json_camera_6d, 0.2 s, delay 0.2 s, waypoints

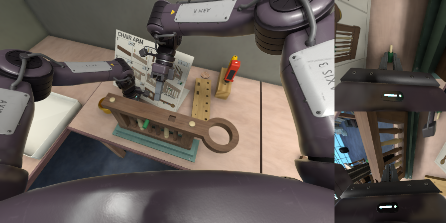R -37 -55 537, -21 91 34, 25 -29 92, 2. L -167 -22 793, 8 54 84, -36 80 -48, 13. Base. Camera 684, 0 -51 -86
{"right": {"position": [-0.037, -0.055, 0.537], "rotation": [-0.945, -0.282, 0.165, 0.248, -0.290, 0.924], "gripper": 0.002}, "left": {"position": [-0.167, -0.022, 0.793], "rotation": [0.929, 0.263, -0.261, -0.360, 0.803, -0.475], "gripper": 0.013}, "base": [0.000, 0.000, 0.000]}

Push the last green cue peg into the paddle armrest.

{"right": {"position": [-0.037, -0.055, 0.537], "rotation": [-0.946, -0.278, 0.165, 0.247, -0.291, 0.924], "gripper": 0.006}, "left": {"position": [-0.167, -0.048, 0.750], "rotation": [0.954, 0.196, -0.225, -0.287, 0.810, -0.512], "gripper": 0.000}, "base": [0.000, 0.000, 0.000]}
